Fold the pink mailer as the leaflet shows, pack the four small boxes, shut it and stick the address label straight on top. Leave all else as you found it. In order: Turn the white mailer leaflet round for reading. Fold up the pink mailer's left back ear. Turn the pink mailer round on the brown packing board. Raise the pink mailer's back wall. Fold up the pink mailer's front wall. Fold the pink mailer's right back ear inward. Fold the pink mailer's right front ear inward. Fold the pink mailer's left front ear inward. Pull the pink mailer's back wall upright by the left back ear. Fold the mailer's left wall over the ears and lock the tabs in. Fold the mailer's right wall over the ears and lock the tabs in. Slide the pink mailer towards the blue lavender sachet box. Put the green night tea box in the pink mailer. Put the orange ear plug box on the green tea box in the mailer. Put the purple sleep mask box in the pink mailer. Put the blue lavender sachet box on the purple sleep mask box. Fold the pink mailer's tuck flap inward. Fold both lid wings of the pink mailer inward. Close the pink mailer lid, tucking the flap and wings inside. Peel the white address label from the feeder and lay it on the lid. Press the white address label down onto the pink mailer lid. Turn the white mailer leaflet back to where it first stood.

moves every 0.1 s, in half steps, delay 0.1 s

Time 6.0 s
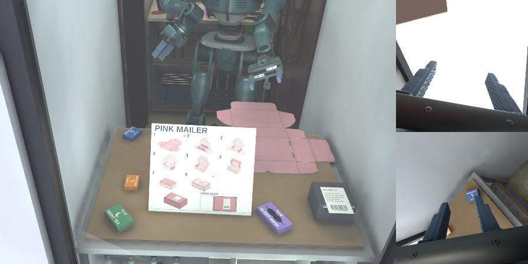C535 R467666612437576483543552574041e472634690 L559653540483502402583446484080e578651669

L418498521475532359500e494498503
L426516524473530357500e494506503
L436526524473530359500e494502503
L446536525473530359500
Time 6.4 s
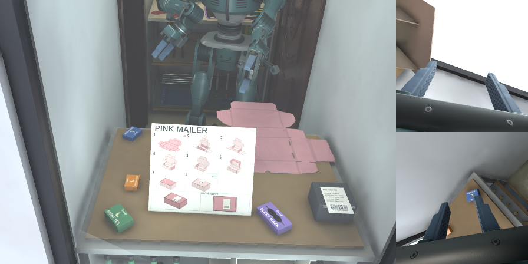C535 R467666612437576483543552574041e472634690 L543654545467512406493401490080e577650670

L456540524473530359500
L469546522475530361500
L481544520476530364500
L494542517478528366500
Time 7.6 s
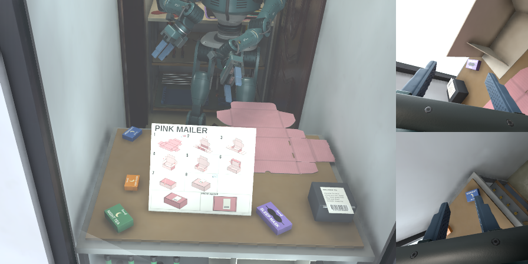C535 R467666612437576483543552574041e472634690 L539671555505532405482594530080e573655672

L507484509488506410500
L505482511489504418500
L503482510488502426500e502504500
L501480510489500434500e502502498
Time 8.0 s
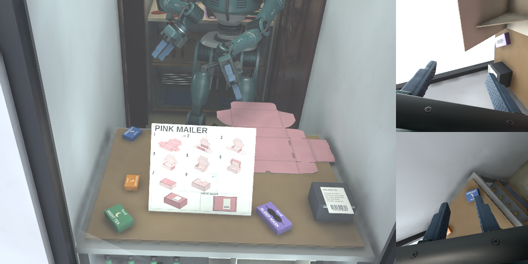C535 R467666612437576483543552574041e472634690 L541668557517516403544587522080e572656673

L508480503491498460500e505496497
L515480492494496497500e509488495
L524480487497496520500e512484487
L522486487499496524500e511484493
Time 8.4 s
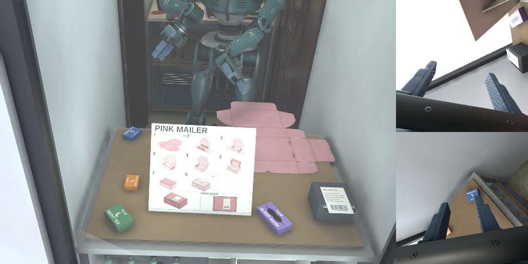C535 R467667612437576483543552574041e472634690 L543664557522507403560578518080e573655672

L518488488499498520500
L513492492498498514500
L509496495499498508500
hold
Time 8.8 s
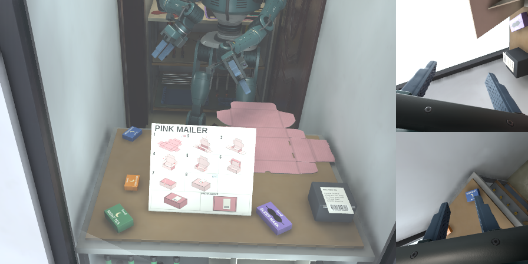C535 R467666612437576483543552574041e472634690 L546661555522508403549585519080e575653671

hold
hold
hold
R502500500e504522499 Le500500500
Re510536499
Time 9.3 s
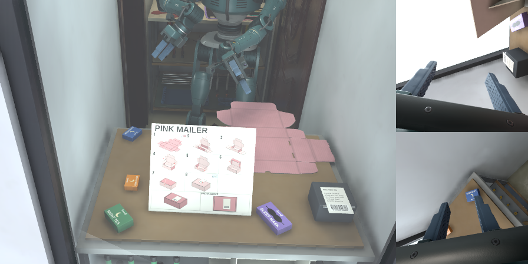C535 R467666612437576482543552574041e472634690 L547661555523508403549585519080e575653671

Re514538498
Re518538498
Re521534497
Re520530499
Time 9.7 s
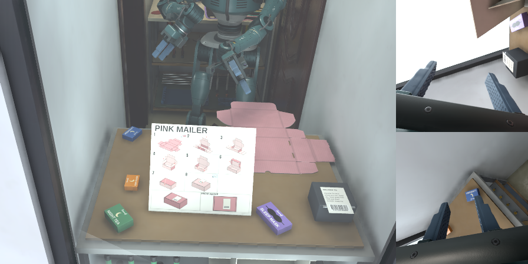C535 R467666612438576483543552574041e474642689 L546661555523509403549585519080e575653671

Re522528499
Re524526499
Re528526500
Re530524500
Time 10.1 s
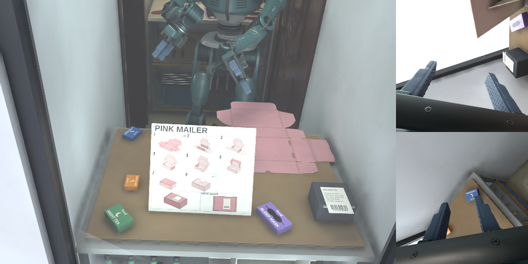C535 R467666612438576483543552574041e479648689 L547661555523508403549585519080e575653671

Re530522500
R500500500e526516502
Re516510500
hold
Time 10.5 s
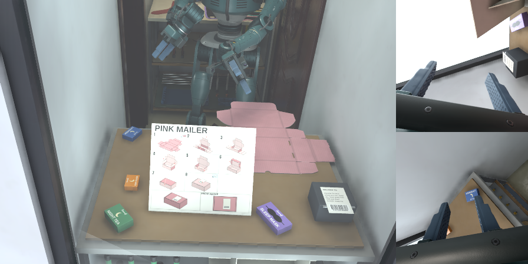C535 R467666612438576483543552574041e485652689 L547661555523508403549585519080e575653671

hold
hold
R508500499498498498500 L498510516505504497500
R516500498499496496500 L495518534509510491500
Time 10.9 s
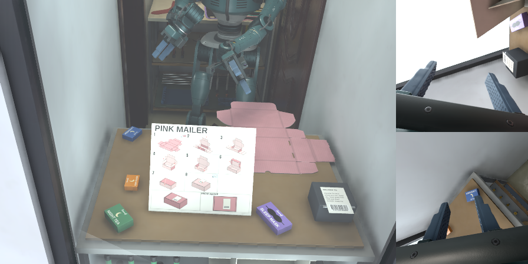C535 R467666612437576482543552574041e486653689 L546661555522509403549585519080e575653671

R521500497499496496500 L496524544512512487500
R523498495497496495500 L495524548512514486500e564548501
R527498496495494493500 L492532561517518482500e566548505
R535500495495494491500 L490540575521520479500
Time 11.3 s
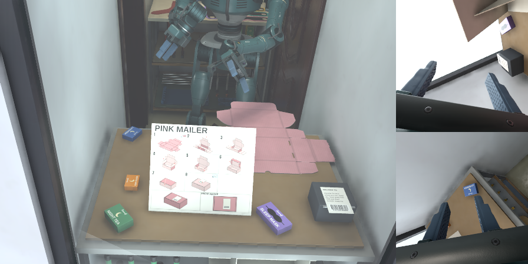C535 R472666611441578479542552574041e487653690 L545666564514516402558578521080e588665671

R541500494495492491500 L489544583521522477500
R541500494495492491500 L486546585521524477500
R537500493495492491500 L486546585524524475500
R535500493497494492500 L486546585524524475500
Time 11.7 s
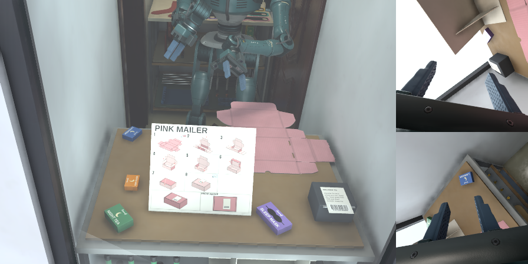C535 R480666610447580473542552575041e489655690 L542675582502530404574564521080e601674674

R523500497 L488546585524524475500
R508500499498498498500 L488546585523522477500
L488548587523522477500
R498500500500500500500 L488546587524522475500
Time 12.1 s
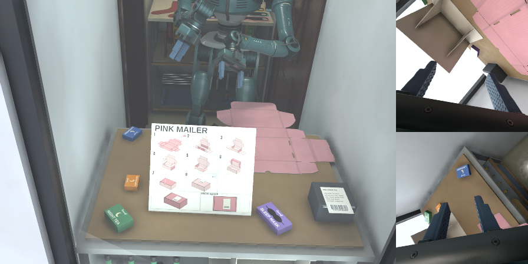C535 R484666609451582470541552575041e491655690 L540685600493545411587547517080e609678677

L490548587524524475500
L490546585524524475500
L490546587523524477500
L490544587523522477500
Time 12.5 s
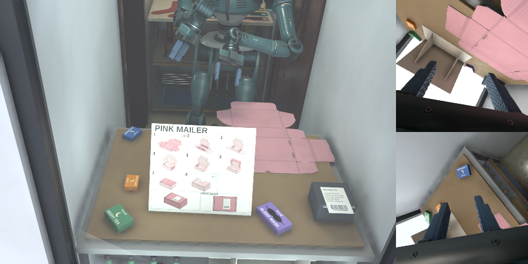C535 R484666609450582471541552575041e491655690 L537694618488561422596528508080e613681679

L492546588524522475500
L492544588522524475500
L492544588521524477500
L492544588523522477500
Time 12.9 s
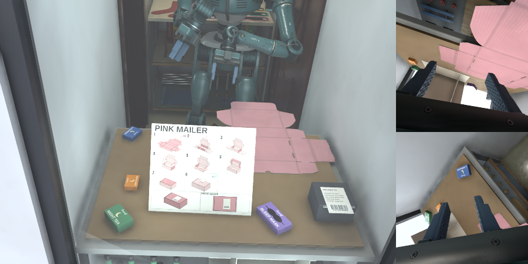C535 R484666609450582471541552575041e491655690 L536703637488575435599511494080e614682680

L492544588524522475500
L492544590524524475500
L492542590523524477500
L495538580521520479500
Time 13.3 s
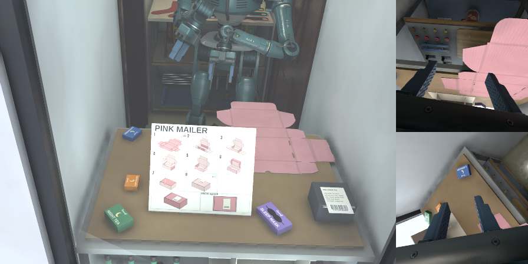C535 R484666609450582471541552575041e491655690 L534713655492586450598496478080e611684681

L497524548512512486500
L500508516505504495500
L500500502
hold
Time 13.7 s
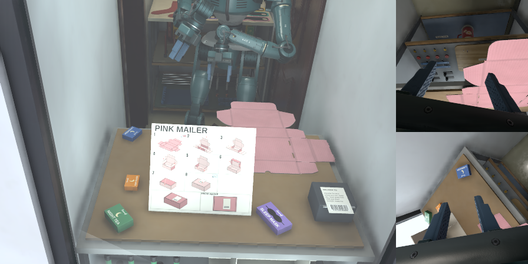C535 R484666609450582471541552575041e491655690 L534717664496590457595490471080e608686682

B501500501
B506497506
B516493516
B528489527
B540486537
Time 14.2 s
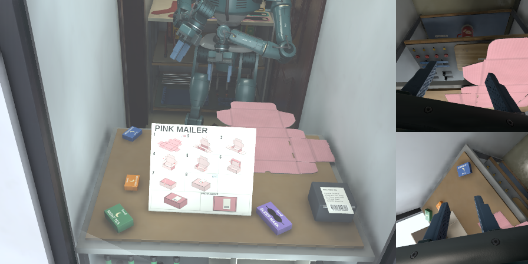C535 R485666606451582470540552575041e491655686 L534716662497590457596490473080e608686681

B549483545
B556480552
B560479557
B564478560
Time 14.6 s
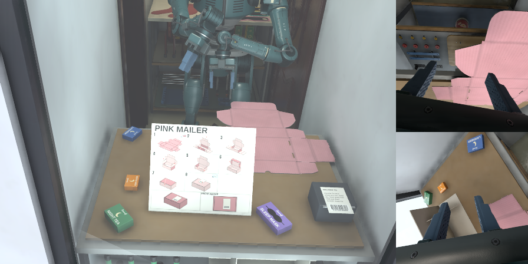C535 R495666582455582464530552580041e491655662 L537716643502590457598490485080e607686671

B565478562
B563478560
L500500500 B559479556
B553481551
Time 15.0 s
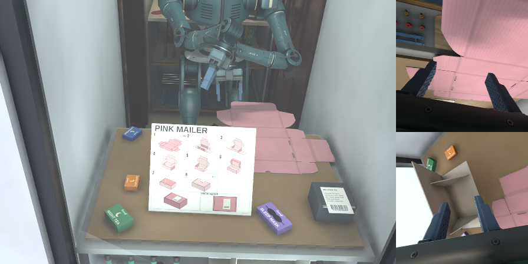C535 R515666550462582457516552584041e496655629 L545717617510590458600490502080e609686658

B546484544
B536487535
B526490525
B514494514
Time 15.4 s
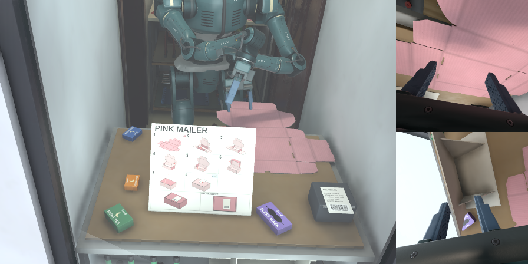C535 R533666529468582452504552586041e504654605 L553717600515590460598490515080e612686649

hold
hold
hold
hold
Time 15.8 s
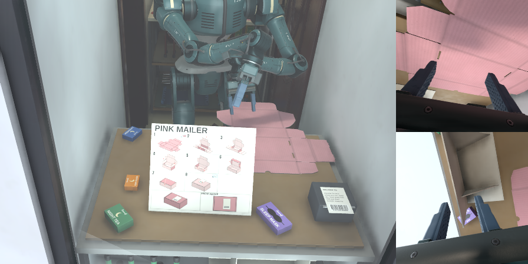C535 R536666526469582451502552585041e506655600 L555717597516590460598490518080e613686647

hold
hold
hold
E493500
E471501
